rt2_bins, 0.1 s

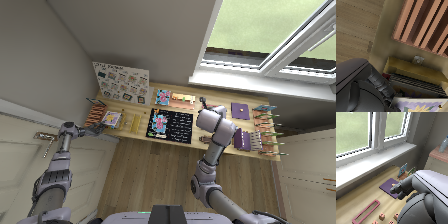R 455 -232 1152, 42 8 -90, 18 -98 0, 96, tips 15 -12 123, 26 105 124, 5 106 125, -16 106 122, -40 102 103. L 446 492 897, 69 -69 -21, 28 0 96, 0, tips 15 -38 124, 21 -53 126, 5 -53 125, -12 -43 55, -28 -40 50. Base. Camera 216 0 1722, 37 0 -93, 1 -100 0

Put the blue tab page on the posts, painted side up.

0 128 128 128 128 128 128 0 128 128 128 128 128 128 128 128 128 128 128 128 128 128 128 128 128 128 128 128 128 252 128 128 128 128 128 128 128 127 127 128 128 128 128 128 128 128 128 128
